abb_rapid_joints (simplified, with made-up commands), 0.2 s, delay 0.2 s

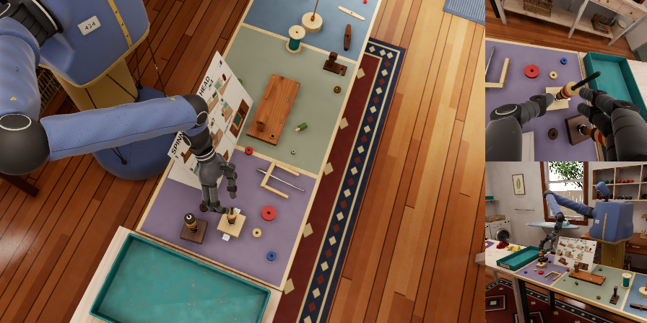R joints 120 27 -128 116 -67 -23 -107, 833 -187 185, 58 -20 -79, 11 -94 32, 43, tips 0 -33 177, 15 32 178, -15 32 178. Torso joints 648. Base. Camera 1058 -457 1430, -20 30 -93, 78 62 3
MoveAbsJ [120.5,27.3,-127.9,116.4,-66.9,-23.0,-107.3], v10, fine, tool0;
g_MoveTo 42.9;
Set_thumb [0.0,-33.5,176.9];
Set_index [15.2,32.3,178.1];
Set_middle [-15.2,31.6,178.0];
Set_torso [648.5];
Set_base [0.0,0.0,0.0];

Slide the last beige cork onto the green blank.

MoveAbsJ [119.6,31.3,-123.5,113.0,-65.3,-10.5,-124.4], v100, fine, tool0;
Set_index [15.2,32.2,178.2];
Set_middle [-15.2,32.0,178.0];
